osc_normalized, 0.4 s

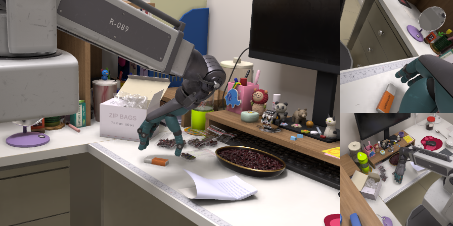R 436 111 794, -1 0 -100, -57 82 0, 82, tips 15 -1 122, 21 96 121, 4 96 123, -13 97 120, -28 95 102. Camera -220 -872 1189, 55 80 -25, 83 -56 4

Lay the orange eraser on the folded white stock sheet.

[-0.016, 0.052, -0.092, 0.000, 0.000, 0.000, -0.75, 0.000, 0.000, 0.000, 0.000, 0.000, 0.000, 0.000, 0.000, 0.000, 0.000, 0.000, 0.000, 0.000, 0.000, 0.000]
